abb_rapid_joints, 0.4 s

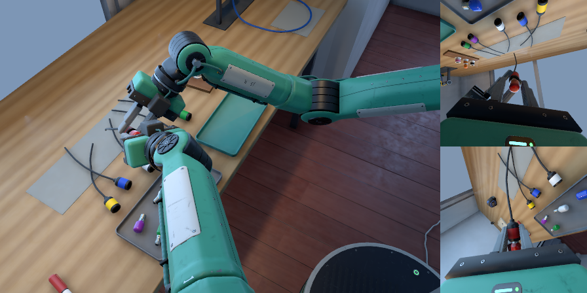R joints 59 2 -27 73 -135 78 93, 796 21 1005, 47 58 -66, -65 -27 -71, 25. L joints 110 28 -120 94 -135 27 -124, 767 41 1022, 73 -44 -52, 63 73 26, 35. Torso joints 581. Camera 457 411 1578, 20 -57 -80, -95 -33 0
T_ROB_R: MoveAbsJ [58.5,2.1,-27.3,73.2,-135.3,78.0,93.0], vmax, fine, tool0;
T_ROB_R: g_MoveTo 24.6;
T_ROB_L: MoveAbsJ [109.8,27.6,-119.9,94.1,-134.6,26.8,-123.9], vmax, fine, tool0;
T_ROB_L: g_MoveTo 34.6;
Set_torso [580.9];

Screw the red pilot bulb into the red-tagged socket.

T_ROB_R: g_MoveTo 13.5;
T_ROB_L: MoveAbsJ [99.3,31.5,-104.8,94.3,-132.1,34.7,-97.2], vmax, fine, tool0;
